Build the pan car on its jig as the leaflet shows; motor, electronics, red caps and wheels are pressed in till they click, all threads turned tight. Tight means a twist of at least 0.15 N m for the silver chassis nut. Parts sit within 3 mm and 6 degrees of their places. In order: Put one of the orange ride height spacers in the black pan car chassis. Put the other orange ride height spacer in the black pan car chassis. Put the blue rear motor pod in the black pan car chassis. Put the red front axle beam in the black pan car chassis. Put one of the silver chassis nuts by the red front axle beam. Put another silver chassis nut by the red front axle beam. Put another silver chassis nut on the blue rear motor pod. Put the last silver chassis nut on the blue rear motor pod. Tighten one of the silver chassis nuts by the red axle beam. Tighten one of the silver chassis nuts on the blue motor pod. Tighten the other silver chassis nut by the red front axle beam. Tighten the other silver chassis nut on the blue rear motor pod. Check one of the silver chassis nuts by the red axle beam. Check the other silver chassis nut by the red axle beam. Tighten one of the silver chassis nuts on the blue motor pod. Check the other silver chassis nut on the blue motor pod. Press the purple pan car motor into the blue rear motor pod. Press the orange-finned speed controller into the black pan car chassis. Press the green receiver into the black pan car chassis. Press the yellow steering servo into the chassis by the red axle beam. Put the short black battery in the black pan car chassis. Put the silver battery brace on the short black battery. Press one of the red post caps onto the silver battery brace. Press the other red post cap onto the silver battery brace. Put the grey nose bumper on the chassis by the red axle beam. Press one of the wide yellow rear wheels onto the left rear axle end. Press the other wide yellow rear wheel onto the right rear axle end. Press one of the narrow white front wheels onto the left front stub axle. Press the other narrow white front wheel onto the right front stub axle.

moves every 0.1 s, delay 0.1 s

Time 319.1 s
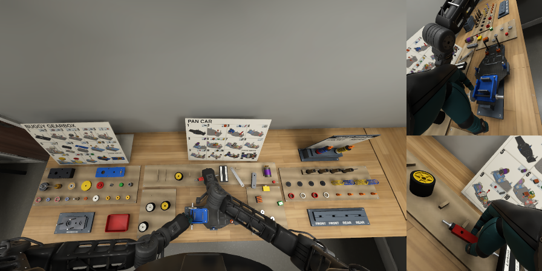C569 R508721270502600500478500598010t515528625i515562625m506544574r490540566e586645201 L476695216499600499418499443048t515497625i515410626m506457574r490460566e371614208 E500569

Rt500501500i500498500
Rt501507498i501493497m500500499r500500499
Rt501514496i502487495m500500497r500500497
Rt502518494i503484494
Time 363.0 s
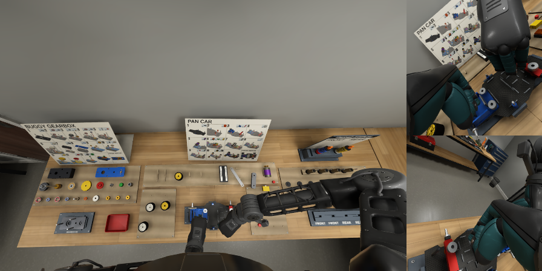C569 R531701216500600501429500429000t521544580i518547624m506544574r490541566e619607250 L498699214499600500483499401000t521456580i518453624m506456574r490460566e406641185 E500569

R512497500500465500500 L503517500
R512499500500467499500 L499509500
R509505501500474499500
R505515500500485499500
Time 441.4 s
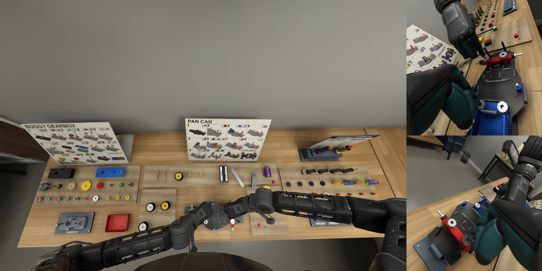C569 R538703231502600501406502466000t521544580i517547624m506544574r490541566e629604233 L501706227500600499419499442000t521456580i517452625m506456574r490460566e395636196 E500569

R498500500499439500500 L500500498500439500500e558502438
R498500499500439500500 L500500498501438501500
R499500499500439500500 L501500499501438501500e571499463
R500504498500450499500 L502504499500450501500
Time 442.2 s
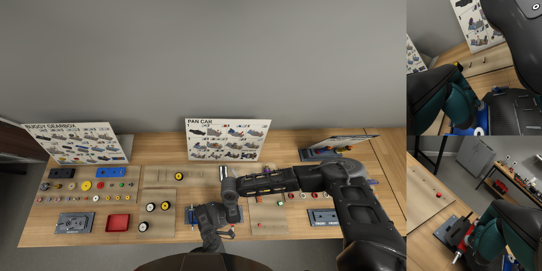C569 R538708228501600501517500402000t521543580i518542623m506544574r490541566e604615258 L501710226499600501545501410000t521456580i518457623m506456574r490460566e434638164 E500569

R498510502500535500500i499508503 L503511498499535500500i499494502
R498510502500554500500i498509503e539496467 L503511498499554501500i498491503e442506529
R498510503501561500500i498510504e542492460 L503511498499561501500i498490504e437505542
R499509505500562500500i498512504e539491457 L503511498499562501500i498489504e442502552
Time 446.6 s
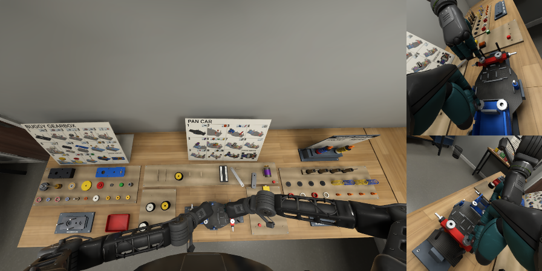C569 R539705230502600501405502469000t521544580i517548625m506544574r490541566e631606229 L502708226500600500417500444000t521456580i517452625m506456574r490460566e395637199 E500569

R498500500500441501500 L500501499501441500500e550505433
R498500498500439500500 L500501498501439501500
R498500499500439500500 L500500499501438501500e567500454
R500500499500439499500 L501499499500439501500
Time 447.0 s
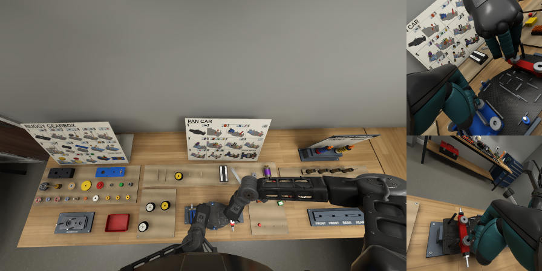C569 R537703231501600501457501410000t521544580i517548625m506544574r490541566e618608249 L501706226500600499483499402000t521456580i517452625m506456574r490460566e412637174 E500569

R500507498500456499500 L500506501500456501500
R499516497500480500500 L499516502500480501500
R500516496 L499516502
R499511500501501500500 L500512499
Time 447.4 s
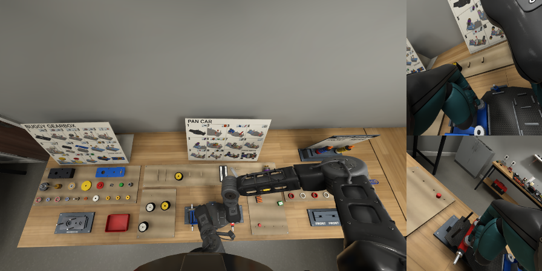C569 R538707228501600499517499401000t521544580i518545624m506544574r490541566e604614259 L502709226500600500543500410000t521456580i518455623m506456574r490460566e434638164 E500569

R498511502501518500500i499504502 L500511498499518501500i499495502
R497511503501542500500 L501511499499542501500e454507521
R497511504501558500500i499507502 L502511499499557501500i499493503e438506534
R498510507501562500500i498511504 L502511498499562501500i499492503e438504545
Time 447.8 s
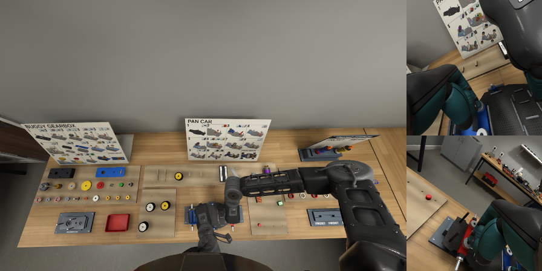C569 R538708227502600499501499400000t521544580i518541622m506544574r490541566e610614254 L502710227500600501528501404000t521456580i519460622m506456574r490460566e425639167 E500569

R499510507501561500500i498513505 L502511496499562501500i498490504e444501554
R501510507501560500500i497514505 L502510496500561501500i498488504e453498564
R502509506501554500500i497515506 L501510496500554501500i497486505e465496566
R503509505501545500500i497517506 L500510496500545502500i497485505e477495561
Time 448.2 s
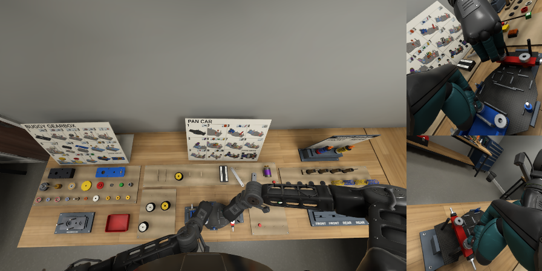C569 R536706229502600500418502443000t521544580i519539620m506544574r490541566e625608237 L503708228501600500437500423000t521457581i519461621m506456574r490460566e401638190 E500569

R503509504500539501500i497518507 L499510496500539502500i497484505e486495558
R503509503500537501500i496520507 L498510496500537501500i497483506e492493558
R504509502500535500500i496521507 L498511497500535501500i497482505e497491557
R504509501501533499500i496523507e501507458 L497511498501533501500e503489556
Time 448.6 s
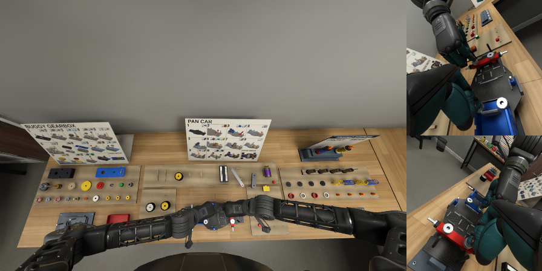C569 R537706230502600499400502498000t521544580i519538620m506544574r490541566e631607220 L503708227500600500404500471000t521457581i518459622m506456574r490460566e393635215 E500569

R504509501501532499500i496521506e499507464 L496511497501532501500i497481505
R503510501501533500500i496523506e496508466 L496511498500533501500i497481505
R502510501500536501500i496524506e492511461 L496511497500536502500i497480505
R503509501500538500500i496525506e488514455 L496511498501538501500
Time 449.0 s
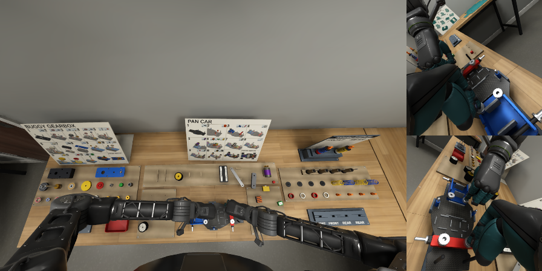C569 R538706230502600499409502542000t521543581i519539621m506544574r490541566e632609205 L504708227501600500401501517000t521457581i518458622m506456574r490460566e396629239 E500569

R503509500501540500500i495526506e483516452 L495511498501540501500i497479505
R502510500501545500500i495527506 L495512498501544501500i496478506e546478551
R502510500500550500500i495528506 L495512499501549502500e551483539
R502510499500555499500i495528506 L493512499501554501500i496475505
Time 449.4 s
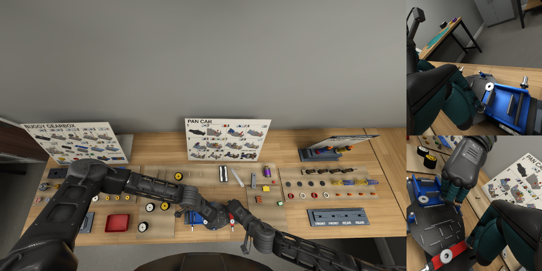C569 R538706230501600499445502584000t521543581i519540622m506544574r490541566e626613187 L504708226500600500426500568000t521457580i518456623m506456574r490460566e410619264 E500569

R502509499500558499500i495529506 L493512500501558501500i496474506e549505509
R502503497501544499500i495530506 L494505502500544500500i495472506e528514495
R501494496501521499500i495530506 L495496504500521500500i496478505e507509494
R501492500 L496494502500506500500e498502498
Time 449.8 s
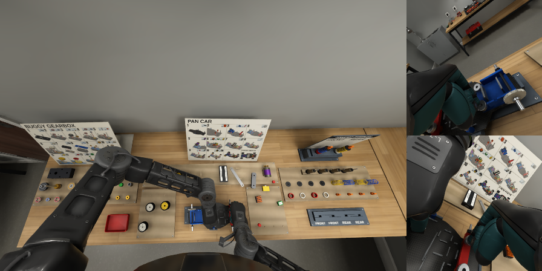C569 R537706228500600498514502599000t521543580i517546624m506544574r490541566e608621167 L503708226500600500489500599000t521456580i517450625m506456574r490460566e428618270 E500569

Ri499506501 Li501507499
R501498500i502488498 Li503517497
Ri502484497 Li503517497
Ri502486497 L500500500i501509498
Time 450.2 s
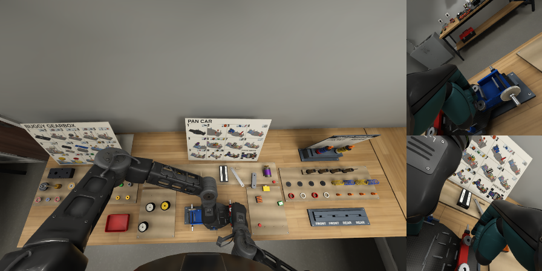C569 R537703228501600499519501598000t521544580i515562628m506544574r490541566e607621165 L502706227500600500494500600000t521456580i516442627m506456574r490460566e427618270 E500569

R500501501500483500500 L500500501500483500500i500504499
R500501501501459500500 L500501501500459500500
R502500502501445500500e554475554 L499501501500445500500
R501500501500443501500 L499501501500443500500
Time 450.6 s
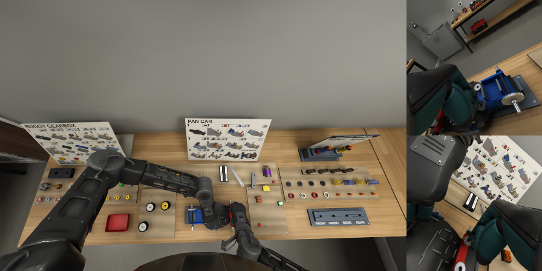C569 R538703229502600500492501600000t521544580i517548625m506544574r490541566e615618171 L502706227499600500468499595000t521456580i517451625m506456574r490460566e419619267 E500569

R500500502500448501500 L499500501500447499500
R500501501500455501500 L499500499500454499500
R500501500500460501500 L499500499500460499500
R500500501500463500500 L500501500501463500500
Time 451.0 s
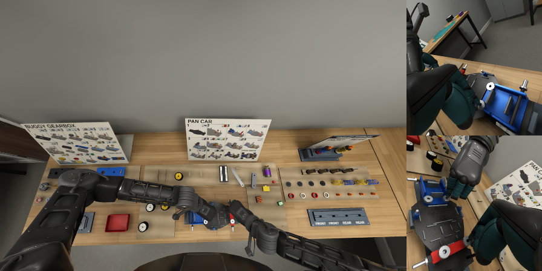C569 R538703229502600500432501573000t521544580i517548625m506544574r490541566e630609193 L501706227499600500415499553000t521456580i517452625m506456574r490460566e400624251 E500569

R500500501500466500500 L499501500501466500500
R500501500499468500500e503493538 L499501500501468500500
R499501500499469500500 L499501500501469500500
R499500500500468500500 L499501500501469500500
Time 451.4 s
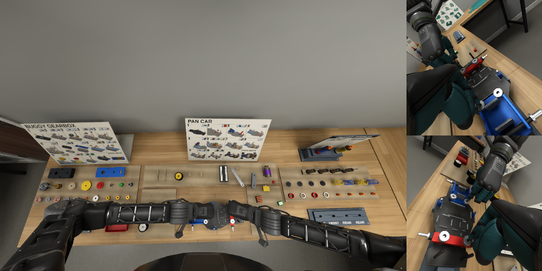C569 R539703230502600500403502526000t521544580i517548625m506544574r490541566e634605210 L501706227499600500400499499000t521456580i517452625m506456574r490460566e392631229 E500569

R499500500500466501500 L499501499500467500500
R499500500499465500500e492498540 L500500499500465500500
R499500500500463500500 L500500499501463500500
R498500499500455500500 L500501499501455500500
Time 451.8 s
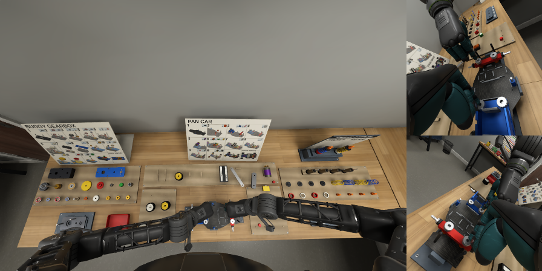C569 R540705230502600501402502479000t521544580i517548625m506544574r490541566e632605226 L502708226499600499412499453000t521456580i517452625m506456574r490460566e394637205 E500569

R498500500500445500500 L500501499501445500500e540506431
R498500499500440500500 L500501498500440500500
R499500499500439500500 L500500499501439500500e561502445
R499500499500439500500 L501500498500438501500
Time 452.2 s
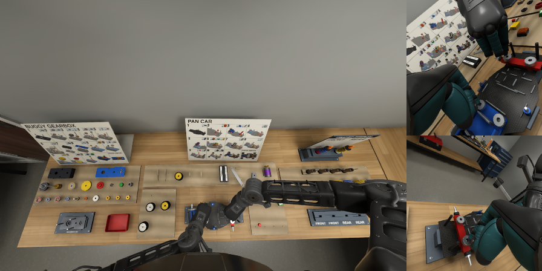C569 R538703231501600501433502426000t521544580i517548625m506544574r490541566e621607245 L501706227500600500456500410000t521456580i517452625m506456574r490460566e407637179 E500569

R499501499500441499500 L501500499500441501500
R500509498500461499500 L501508501500461501500
R500517496500484499500 L499517503500484501500e521503503
R500514496 L499515503
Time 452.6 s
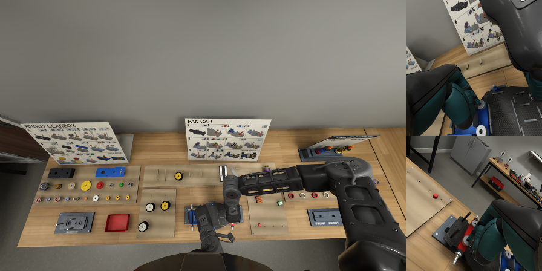C569 R537703231500600501510501401000t521544580i517548625m506544574r490541566e604611260 L501706226500600500538500407000t521456580i517452625m506456574r490460566e432636165 E500569

R499511500501503500500 L500512499499503500500
R499510502501523500500 L501510498499523501500i499493503
R498510503501546501500 L501510499499546501500
R497510504501559501500i499507503e543494462 L502510499499559501500i498491503e438505535
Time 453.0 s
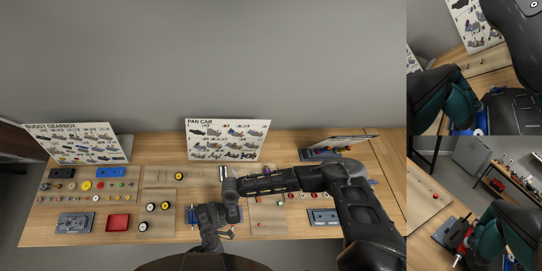C569 R538708228502600500505500400000t521544580i518542622m506544574r490541566e606614257 L502710227500600501533501406000t521456580i519460622m506456574r490460566e430639166 E500569

R498510505500562500500i498509503 L502510497499562501500i498491503e438503547
R500509506500561500500 L502510497500561501500i498489504e445501557
R501509505500559500500 L501510497500559501500i498488504e455498566
R501509504500552500500i498510504 L500510497500552502500
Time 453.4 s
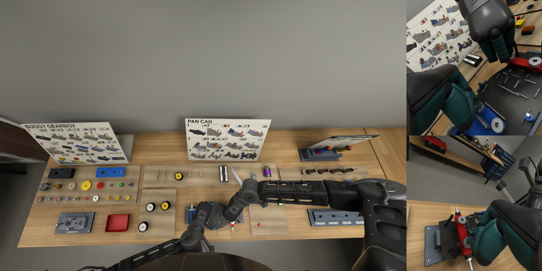C569 R537708229502600500429501430000t521543581i518541622m506544574r490541566e624610240 L503710227500600500451500413000t520458581i519460621m506456574r490460566e405640183 E500569

R502509503500543500500i498511504 L498510497500543502500i498486505
R503509502501538500500i498512504 L498510497500538501500i498486505
R504509502501536500500i497516505 L498510497500536501500i497485505
R504509501500534500500e505507457 L497510497500534501500i497484505
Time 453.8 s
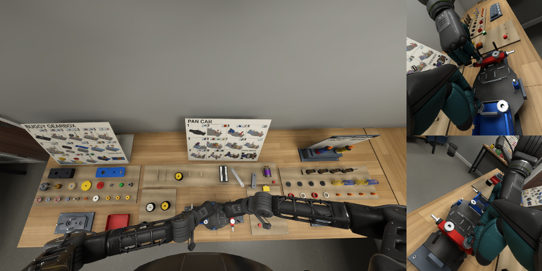C569 R537708229502600500401502487000t521543580i519540622m506544574r490541566e631609224 L504710226500600500408500460000t521457581i519460622m506456574r490460566e395638208 E500569

R504510500500533500500i497519506e501507462 L496510497500533502500i497483505
R503510500500533500500i497520506e499507465 L496510498500533502500i497482506
R503510500500534500500i496521506e495509462 L496510498500534501500i496478506
R503509499500536499500i497519506e491512456 L495511497500536501500i496479505
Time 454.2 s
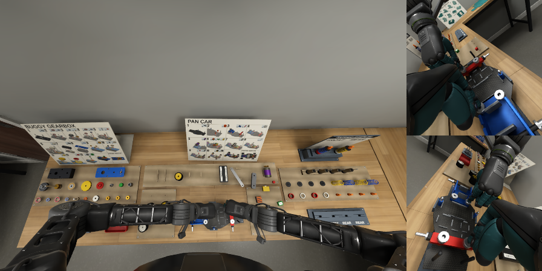C569 R538708230501600499406502533000t521543581i518541622m506544574r490541566e633610208 L505710226500600500400500507000t521457580i518457623m506456574r490460566e396633232 E500569

R504509499500538499500i496520506e487514453 L495511497501537501500
R503509498500540500500i496521506e483515452 L495511498501539501500
R503509498500545500500i496522506e475518450 L495510498500545502500
R503509498500549499500i496522506e466521447 L494510498500550502500e554480544
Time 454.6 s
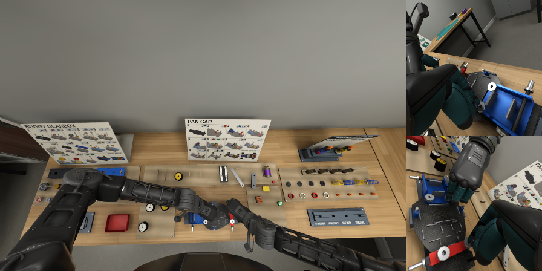C569 R537706230501600499434502575000t521544580i518542622m506544574r490541566e628612192 L504709227501600501417500556000t521456580i517452625m506456574r490460566e405622258 E500569

R503510497500555499500i496522506e455524444 L494510498500555502500i498485503e553491526
R503509497500558499500i496522505e445525446 L493509497500557502500e544510503
R502502495500542499500i496523505 L494502500500542501500i498486503e526513495
R501493494500519499500i496524505 L494493502499519501500e507504498
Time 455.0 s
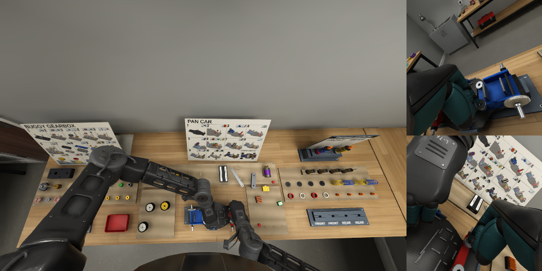C569 R538708229500600499503501600000t521544580i518545623m506544574r490541566e612622169 L504711225500600501477499597000t521456580i517450625m506456574r490460566e426619269 E500569

R502492499i497520503 L497491504i498489502
Ri500501500 L500494502i500499500
Ri501490498 Li501507498
Ri502489498 Li501509498
